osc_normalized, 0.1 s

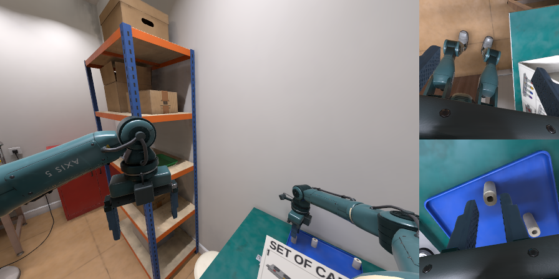R 387 -635 64, 0 0 -100, 20 -98 0, 27. L 415 -43 372, 0 0 -100, 0 -100 0, 110. Base. Camera 112 -44 633, 86 -45 -24, -47 -88 0

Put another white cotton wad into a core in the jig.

[0.004, -0.003, -0.047, 0.000, 0.000, -0.005, 0.50, 0.000, 0.000, 0.000, 0.000, 0.000, 0.000, -1.00, 0.000, 0.000, 0.000]
